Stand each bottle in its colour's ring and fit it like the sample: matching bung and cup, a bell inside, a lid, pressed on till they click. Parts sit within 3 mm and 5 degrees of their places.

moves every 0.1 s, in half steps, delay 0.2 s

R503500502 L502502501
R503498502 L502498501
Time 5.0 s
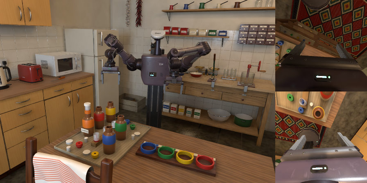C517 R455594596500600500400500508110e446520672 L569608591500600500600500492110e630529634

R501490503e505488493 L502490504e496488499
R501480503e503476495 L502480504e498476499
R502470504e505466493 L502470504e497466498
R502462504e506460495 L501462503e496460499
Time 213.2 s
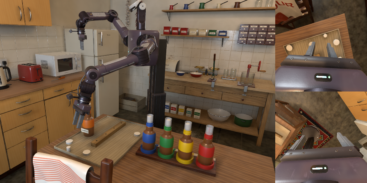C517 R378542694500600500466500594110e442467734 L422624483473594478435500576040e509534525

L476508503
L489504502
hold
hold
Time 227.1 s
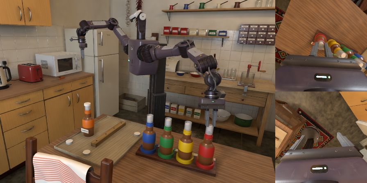C517 R378559694500600500466500594110e442485734 L592604457500597474400500498021e578524547

hold
hold
hold
hold
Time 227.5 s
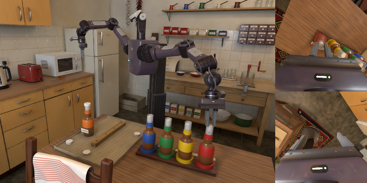C517 R378559694500600500466500594110e442485734 L592604457500597474400500498021e578524547

hold
hold
hold
hold
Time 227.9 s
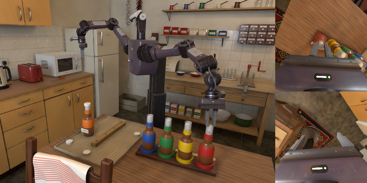C517 R378559694500600500466500594110e442485734 L592604457500597474400500498021e578524547

hold
hold
hold
hold
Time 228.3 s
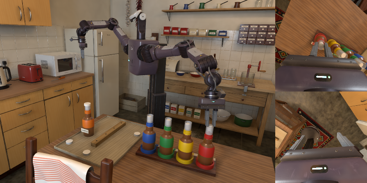C517 R378559694500600500466500594110e442485734 L592604457500597474400500498021e578524547

hold
hold
hold
hold
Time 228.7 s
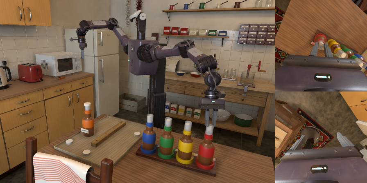C517 R378559694500600500466500594110e442485734 L592604457500597474400500498021e578524547

hold
hold
hold
hold
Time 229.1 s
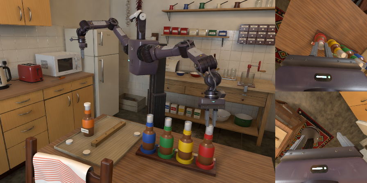C517 R378559694500600500466500594110e442485734 L592604457500597474400500498021e578524547

hold
hold
hold
hold
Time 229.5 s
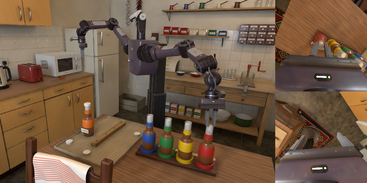C517 R378559694500600500466500594110e442485734 L592604457500597474400500498021e578524547

hold
hold
hold
hold
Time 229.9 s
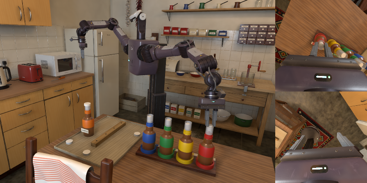C517 R378559694500600500466500594110e442485734 L592604457500597474400500498021e578524547

hold
hold
hold
hold
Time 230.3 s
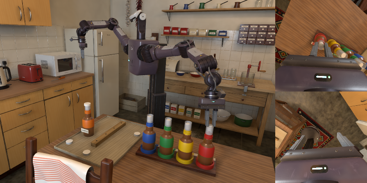C517 R378559694500600500466500594110e442485734 L592604457500597474400500498021e578524547

hold
hold
hold
hold
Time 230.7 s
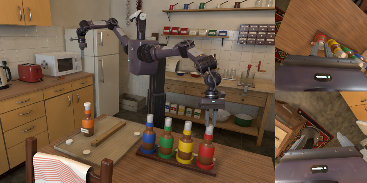C517 R378559694500600500466500594110e442485734 L592604457500597474400500498021e578524547

hold
hold
hold
hold
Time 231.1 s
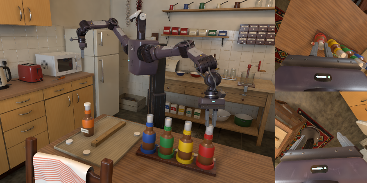C517 R378559694500600500466500594110e442485734 L592604457500597474400500498021e578524547

hold
hold
hold
hold
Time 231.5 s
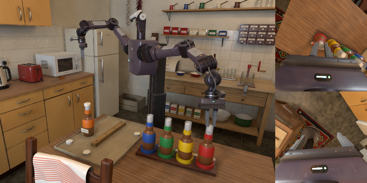C517 R378559694500600500466500594110e442485734 L592604457500597474400500498021e578524547

hold
L501500503500500500513
hold
hold
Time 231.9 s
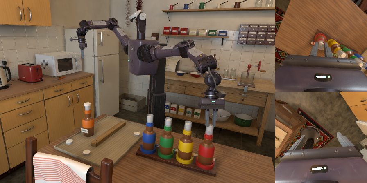C517 R378559694500600500466500594110e442485734 L592604457500597474400500498021e578524547

hold
hold
hold
hold
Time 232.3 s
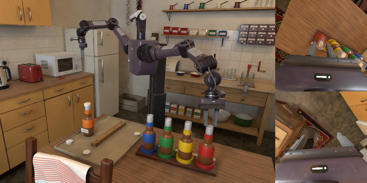C517 R378559694500600500466500594110e442485734 L592604457500597474400500498034e578524547

L502492504
L502482504
L496472512
L490468522
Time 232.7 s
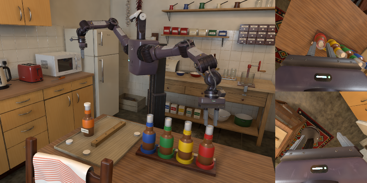C517 R378559694500600500466500594110e442485734 L592603457500597474400500498034e578523547

L479482541498496499500
L467500558500494500523e540498555
L458512571499488502500e544508562
L453520582500482500500e540508565
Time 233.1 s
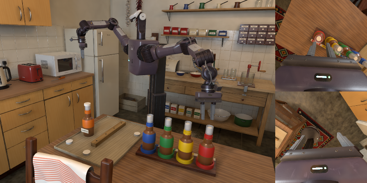C517 R378559694500600500466500594110e442485734 L588598463501597474400501496034e582520553

L447524583502478501500e532510556
L442528579502476501500e524512546
L439534577502476501500e518514534
L436538570502476501500e511514520
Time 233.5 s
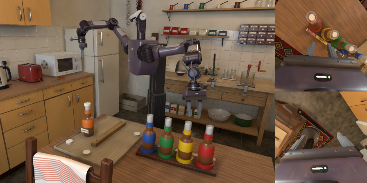C517 R378559694500600500466500594110e442485734 L575603482506596474402500479057e592523569

L432542562500476500500
L431546557500476500500e493494485
L429548553502476501500e486490471
L427550552502476501500e482508459
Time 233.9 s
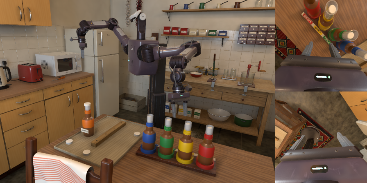C517 R378559694500600500466500594110e442485734 L562611495510596475407500464057e593526572

L427550549500476500500e477504450
L428550547500476500500e468490441
L429550550502474501500
L427550552502474501500
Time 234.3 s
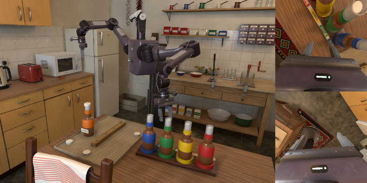C517 R378559694500600500466500594110e442485734 L545622505514596478415500447057e589525563

L429548550500476500500
L429550550500476500500
L429550550499476502500
L430548549499476502500
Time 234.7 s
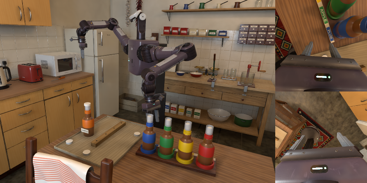C517 R378559694500600500466500594110e442485734 L526634518518597482428500430057e575530543

L435544545500480500500
L441540539500486500500
L452534535500492500500
L463526528500496500500
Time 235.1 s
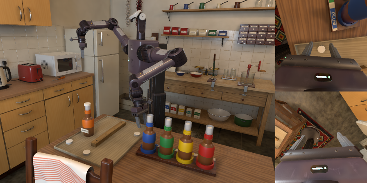C517 R378559694500600500466500594110e442485734 L513643526521597484439500421057e562535532

L477516518
L488510511
L494506505
hold
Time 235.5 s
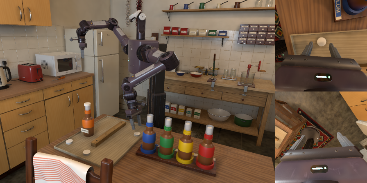C517 R378559694500600500466500594110e442485734 L505648531521596484441500419057e549540526

hold
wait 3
L501502498
hold
hold
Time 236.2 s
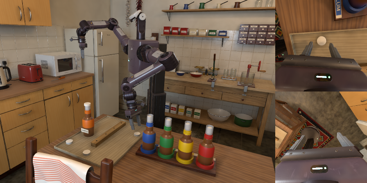C517 R378559694500600500466500594110e442485734 L505649531521597484441500419057e548540526

hold
L506510499
L508522496
L509534494
L509542494
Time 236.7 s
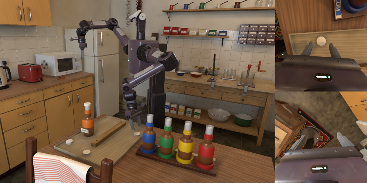C517 R378559694500600500466500594110e442485734 L505649531521596484441500419057e548540526

L505538496
L504528501500500500473
L502516501
L502508501
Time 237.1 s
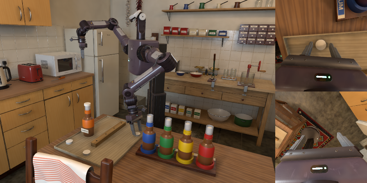C517 R378559694500600500466500594110e442485734 L506657529521596484441500419057e546542525

hold
L501502503
hold
hold
